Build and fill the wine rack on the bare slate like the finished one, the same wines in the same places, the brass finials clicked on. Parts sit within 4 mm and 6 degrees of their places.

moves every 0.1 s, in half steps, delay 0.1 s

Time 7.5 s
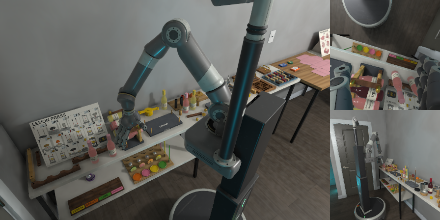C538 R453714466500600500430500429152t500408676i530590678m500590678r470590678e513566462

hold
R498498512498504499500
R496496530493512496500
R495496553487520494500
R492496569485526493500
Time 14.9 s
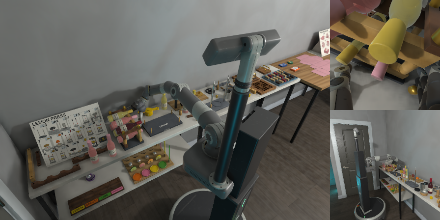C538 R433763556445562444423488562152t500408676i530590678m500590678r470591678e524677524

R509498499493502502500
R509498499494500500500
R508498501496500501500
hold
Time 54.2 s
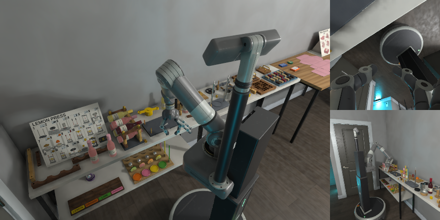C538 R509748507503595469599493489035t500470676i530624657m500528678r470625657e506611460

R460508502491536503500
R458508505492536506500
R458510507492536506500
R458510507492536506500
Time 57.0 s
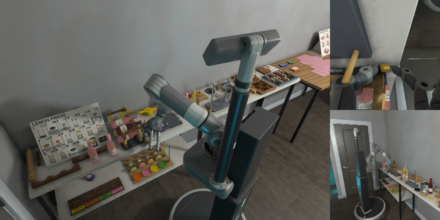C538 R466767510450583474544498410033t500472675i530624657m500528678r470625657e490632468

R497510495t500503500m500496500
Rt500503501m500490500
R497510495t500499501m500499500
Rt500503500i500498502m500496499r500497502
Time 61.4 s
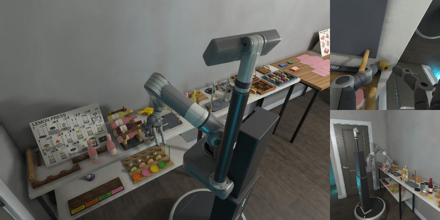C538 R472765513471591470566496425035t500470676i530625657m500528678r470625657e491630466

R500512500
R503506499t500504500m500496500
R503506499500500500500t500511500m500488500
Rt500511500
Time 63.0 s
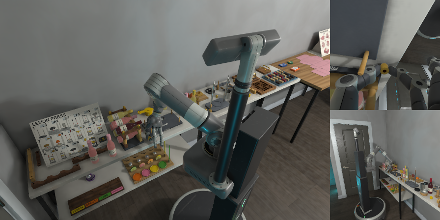C538 R472765513470591470566497425013t500479675i530602673m500515676r470603673e491630466

R500488500t500506498i500494503m500495499r500498501
Rm500494498
hold
Rt500507497m500492497r500499500
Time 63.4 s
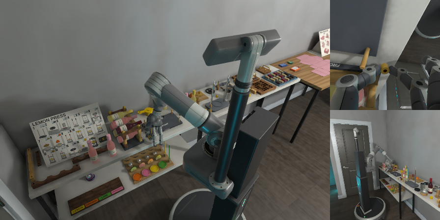C538 R472763513470591470566497425015t500479676i530595676m500517677r470600675e492629465

R502502501
R500510500t500507498r500498500
R500518500m500491497r500497501
R500518500r500496502
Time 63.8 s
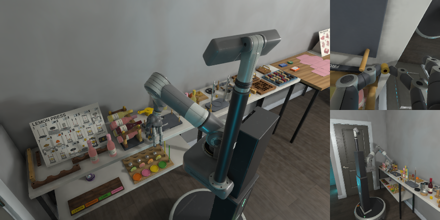C538 R472764513470591470566497425015t500479675i530595676m500517677r470598675e492629466

R500512500
R500506500
Rt500505498m500493498
Rt500502499m500498499r500501500
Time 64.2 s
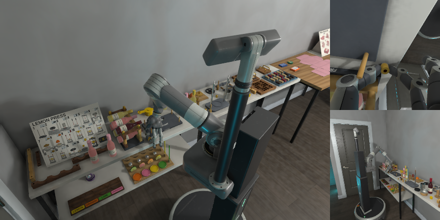C538 R472767513470591470566497425015t500479676i530595676m500517677r470594677e491631467

Rt500499500m500501500
Rt500498500m500502500
Rt500496500m500503500
Rt500495500m500504500
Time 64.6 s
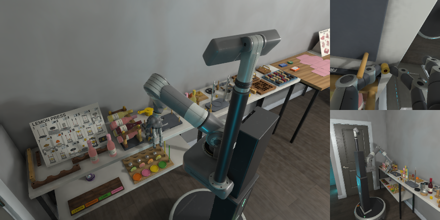C538 R472767513470591470566497425018t500478676i530595676m500520678r470596676e491631467

Rt500493500i500514492m500505500r500513492
Rt500493500i500520488m500504500r500516491
Ri500520488m500503500r500516490
Rt500496500i500514490r500516489
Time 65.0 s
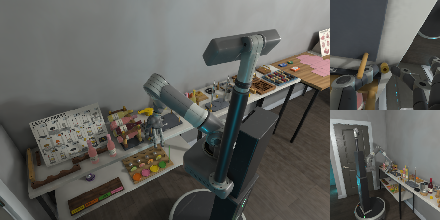C538 R472767513470591470566497425030t500471676i530610668m500524678r470609669e491631467

Ri500510492r500513490
Ri500507494r500509493
Ri500505496r500504496
Rt500500501
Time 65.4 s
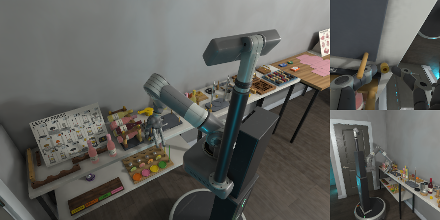C538 R472767513470591470566497425033t500469675i530623658m500526678r470623659e491631467

Rt500501501
hold
Rt500501500
Rt500502500
hold
R504504501497502501500
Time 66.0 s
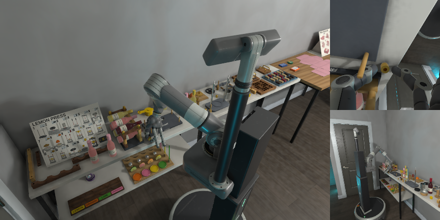C538 R472766513470591470566497425032t500470676i530625657m500526678r470624657e491631467

R505506504497502503500t500502500
R509506505497502503500
R509508505497502501500
hold
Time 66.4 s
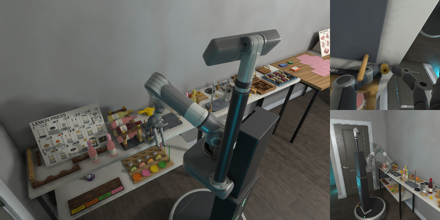C538 R472767514467589469565498424030t500472676i530625657m500526678r470624657e492631469

Rt500505500m500496500
Rt500507500m500493500
Rt500505499i500498501m500494499r500499501
Rt500511497i500495504m500487496r500494505
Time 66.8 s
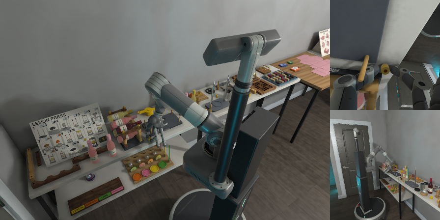C538 R472767514467589469565498424023t500475676i530624657m500521678r470624657e492631470

Rt500516494i500493506m500480491r500493506
Rt500516495i500492506m500481492r500492506
Ri500492506r500492506
Ri500492506r500492506
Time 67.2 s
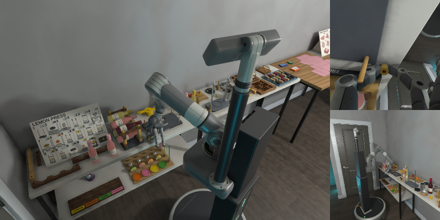C538 R473767514467589469565498424014t500479675i530616664m500516676r470616663e492631470

Ri500492505m500482493r500492505
R503506499498500499500i500492505r500492505
R503504499i500492505r500492505
R503496499i500492505r500492505
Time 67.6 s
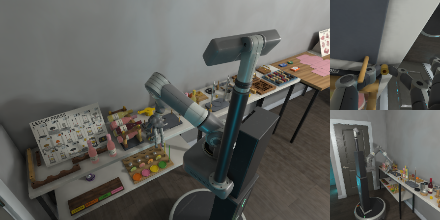C538 R473767514466589469565498424014t500479675i530606670m500516676r470607670e492631470

R501488498i500492504r500492504
R500482500t500510496m500484493r500493503
R500484500t500505498i500495502m500491497r500494503
R500490500t500504499i500496502m500493498r500496502
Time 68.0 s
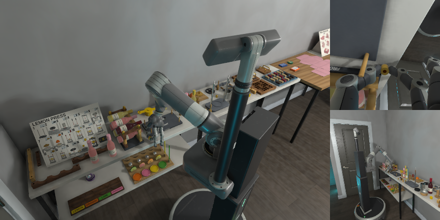C538 R473764514467589469565497424014t500479675i530597675m500517677r470596675e493629469

Ri500497501
R500500500r500499500
Rt500506498m500491497
R500496500
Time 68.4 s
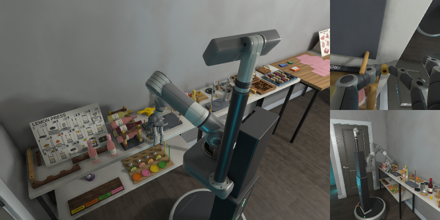C538 R473764514467589469565497424015t500479675i530594676m500517677r470594677e493629469

R500476500
R501452504501496498500
R503442518501484496500
R505446531504472493500t500507498i500501500m500490497
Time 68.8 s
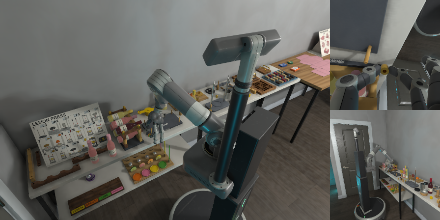C538 R473756515469589468567497426015t500479675i530594676m500517677r470594676e495626467

R507460538507466492500t500509497m500488495r500501500
R507472538508464494500t500510496m500486494
R510486535508464494500t500511496m500483493
R514494536508464494500t500513495m500481492
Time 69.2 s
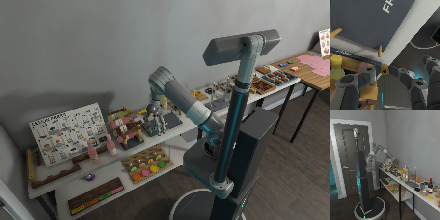C538 R475748524484593467585496448014t500479675i530595676m500517677r470595676e497624469

R514498536508464494500t500514495m500479491
R512498533509466497500
R513498532511466497500
R513496532511466497500
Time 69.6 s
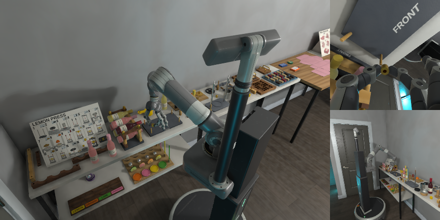C538 R478748530494595470595496469013t500480675i530595676m500517677r470595676e497625472

R513496532511466497500
R513498530511466497500
R512498527511464499500
R512498523511464499500
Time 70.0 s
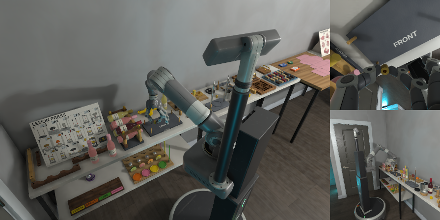C538 R481747537503597478600496496013t500480675i530595676m500517677r470595676e497625472

R510500520511466499500
R510502516511466499500e498496487
R508502513513466500500
R508500513512466502500
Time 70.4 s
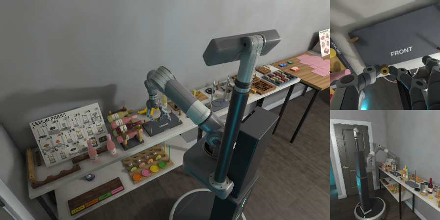C538 R484748542508599487597495523013t500480675i530595676m500517677r470595676e498624472

R508500513512466502500
R510502514512466502500
R508502513511466504500
R510500514511466506500
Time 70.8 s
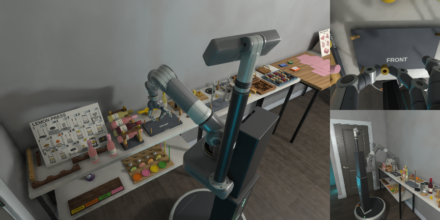C538 R486748546508600499586494550013t500480675i530595676m500517677r470595676e501620469

R510502514511466506500
R508502513511466506500
R509502511511466506500
R511500512510466508500
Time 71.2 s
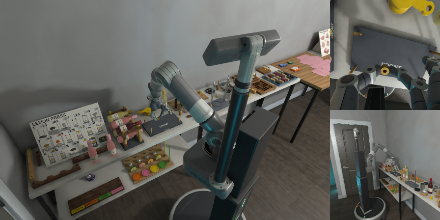C538 R487749548503600508573493568013t500480675i530595676m500517677r470595676e504617470

R511502512510466509500
R511502512509466511500
R510504509509468511500
R508504507510468514500
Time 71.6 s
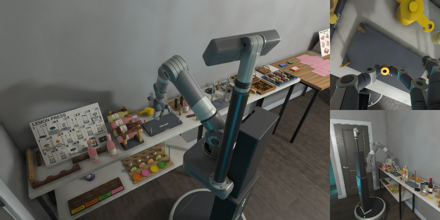C538 R490749551493599514552491585013t500480675i530595676m500517677r470595676e513611474

R507506504509470518500
R507506504508470520500e574480545
R508506502508472520500e572486544
R504506499508474520500e572492544
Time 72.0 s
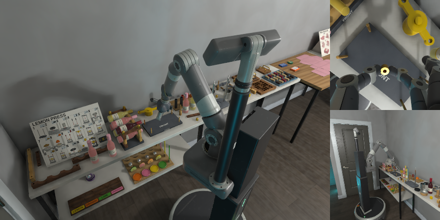C538 R491751552477596518532490594013t500480675i530595676m500517677r470595676e526607482

R504506501506474521500e571500546
R506506502503476522500e567506547
R506506502503476522500
R504508501503472524500
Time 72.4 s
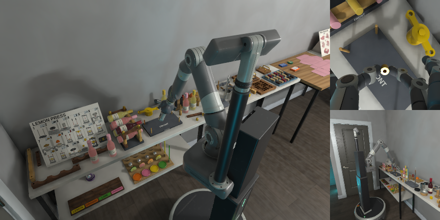C538 R491752552460590517515489598013t500480675i530595676m500517677r470595676e541607491

R503508503500472525500e565526553
R503508505500472525500e553532549
R503508503498472527500e549538550
R505508504498472527500
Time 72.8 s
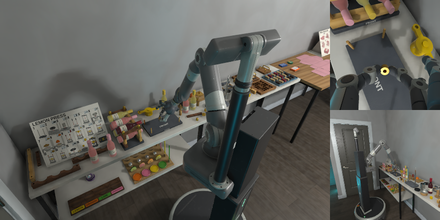C538 R492754553442581507495488599013t500480675i530595676m500517677r470595676e555612502

R505510504496472524500
R503512503494472523500
R501516503493474523500
R503524503492476518500
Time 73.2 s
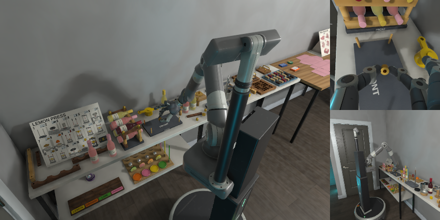C538 R492756553428568489474488596013t500480675i530595676m500517677r470595676e565625515

R503530503493480515500
R502534501494484511500
R500530500496490507500
R500520500499496504500t500511496i500499500m500482492r500499500
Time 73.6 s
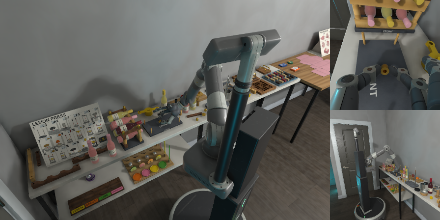C538 R493762553424561477463490592013t500480675i530595676m500517677r470595676e567634521

R500512500t500506498m500488495
Rt500505498m500490496
Rt500503499m500494498
Rt500500501i500501500m500499500r500501500
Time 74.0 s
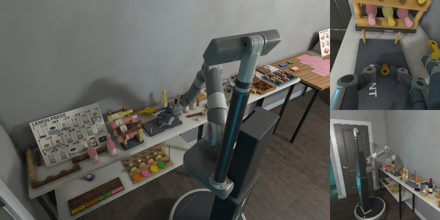C538 R492763553424560476463490592014t500480675i530594676m500518677r470594676e568638523

Rt500499500m500501500
Rt500497500m500501499
Rt500495500m500502499
Rt500495500m500502499
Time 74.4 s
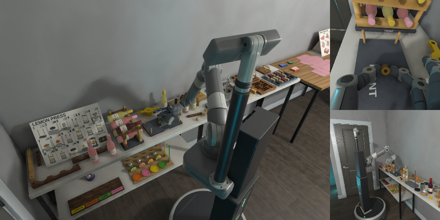C538 R492764553424560476463490592018t500479675i530595676m500520677r470595676e568638523

Rt500494501m500502500
Rt500493501
Rt500493502
Rt500492502
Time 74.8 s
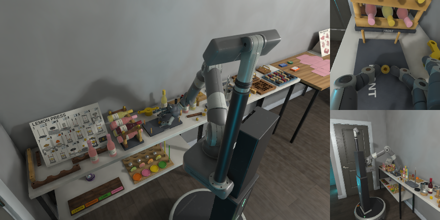C538 R492764554424560476463489592021t500478674i530595676m500522677r470595676e568638523

hold
Rt500491503
R503502497502498494500t500491503
R503494497506498489500t500490503
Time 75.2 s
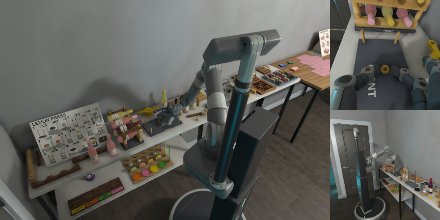C538 R492763554424560476463489592022t500477674i530595676m500522677r470595676e568638523

R499492496510498482500
R497494497513498473500
R497496497517498468500
R498496499517498466500t500499500
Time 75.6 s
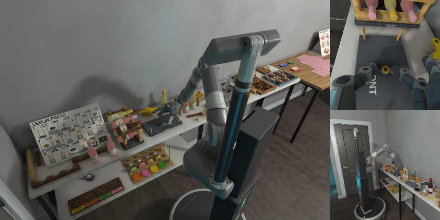C538 R492762553437575482459488591029t500470676i530595676m500522677r470595676e558628516

R500498500517498466500t500500501
R498500499517498466500t500501500
R498500499517498466500t500502500
R498502499517498466500t500502499
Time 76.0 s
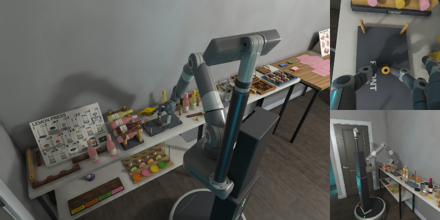C538 R492762553455589490456488589028t500471676i530595676m500522677r470595676e547621509

R498502499517498466500t500503499
R498502499519498466500
R494502498519500466500t500502500
R494500498517500466500t500502500
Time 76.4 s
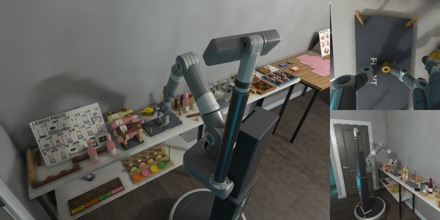C538 R492762553479598501452488587026t500473675i530595676m500522677r470595676e530616497

R494500498518498464500e419510440
R494500498518500464500t500501500i500511494m500501500r500511494
R496502499517500466500t500499501i500517491m500502501r500517491e416528435
R495502496516500465500i500517490r500517490
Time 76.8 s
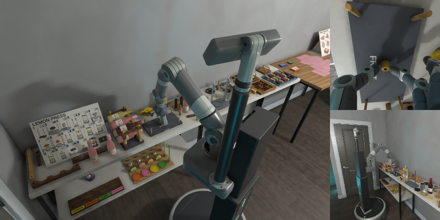C538 R492762553504599514450490586025t500475675i530600674m500523677r470601673e512618484

R495502496516500465500i500516489m500502501r500516489
R494502498518500464500t500499500i500513490r500513490
R496502499516500471500i500510492
Rr500505496
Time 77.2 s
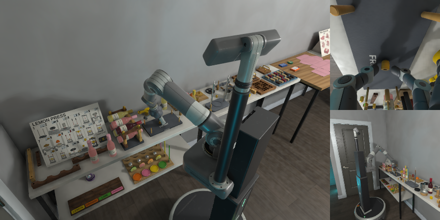C538 R491762553528592526447493585028t500473676i530620661m500525678r470621660e494628469

Rr500503497
Ri500502499
hold
hold
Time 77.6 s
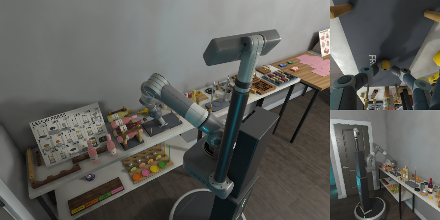C538 R491762553531591527447493585028t500473676i530625657m500525678r470621661e491631466

R501502498506502489500r500503497
R499502497509502478500i500501499r500503497
R494502498509500480500r500503497
R498500499506500487500r500503497
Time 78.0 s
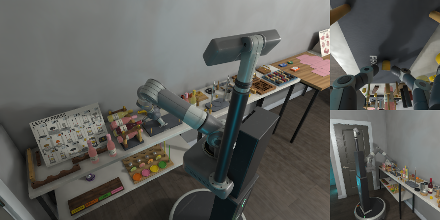C538 R491762552540586531447494585028t500473676i530623658m500525678r470619662e486636462

R502500501504500493500i500502498r500503497
R500500500r500503497
Rr500503497
hold
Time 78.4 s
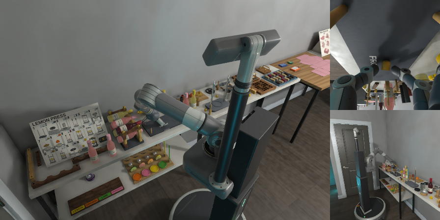C538 R491762553544584533447495585028t500473676i530623659m500525678r470617664e483640459

R500500500t500499500m500501500r500505496
R494502500500504500500r500506495
R488504498500506500500r500506495
R490506499500506500500r500505496
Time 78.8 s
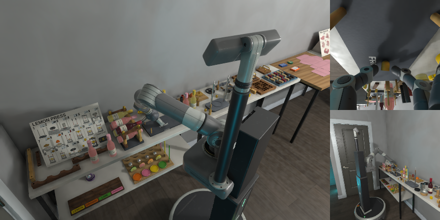C538 R490763553545584532449495586030t500472676i530623659m500525678r470619662e483641459

R492508498500506500500r500505496
R494510498r500504496
Rt500504500i500502498m500496500
R494508498499500502500t500510500m500495500
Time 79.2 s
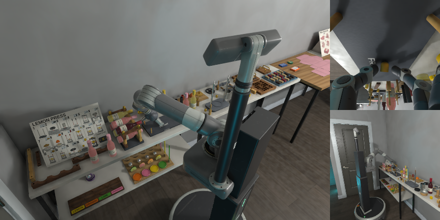C538 R490763553546583531451495587030t500472676i530623659m500525678r470622660e482642460

Rm500495500
Rt500506500m500495500
Rt500507499m500495500
Rt500506498m500496499
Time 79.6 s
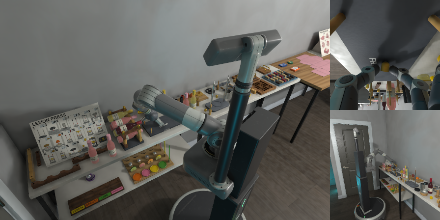C538 R490762552547583530451496587021t500475677i530622660m500519678r470620661e482642460

Rt500514495i500500499m500486494r500502499
Rt500522492i500496503m500476489r500498501
Rt500527489i500494505m500471485r500494505
Ri500494504r500492506
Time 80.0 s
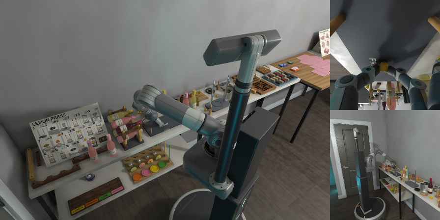C538 R490763552547583530451496587012t500477676i530616664m500513676r470619662e482642460

Rt500524490i500495503r500492506
Rt500523490i500496502m500474487r500492506
Rm500475488r500492505
R495498503500500506500t500522491i500503498m500476488
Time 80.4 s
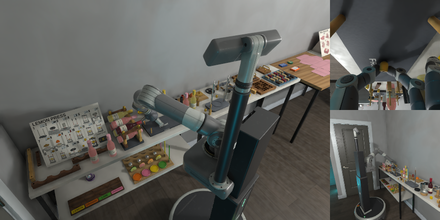C538 R490763552547583530451496587011t500479676i530604673m500513676r470610669e482642460

R497492503499498510500
R503490503494498517500t500518493i500504497m500477489r500495502
R506494502489498526500t500511496i500503498m500485494r500493503
R509498505486500531500m500486494r500493503
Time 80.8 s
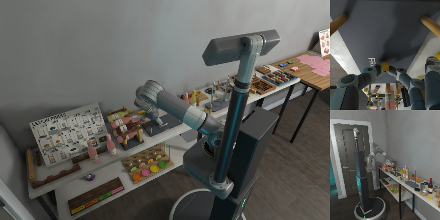C538 R489762552538588527451494587010t500481675i530603673m500514677r470602673e485637462

R509498505485500533500t500512496m500482492r500494503
R508498502485498533500t500513495m500479490
R508498502485498533500t500515494i500504497m500477489
R507498504483498534500m500476489
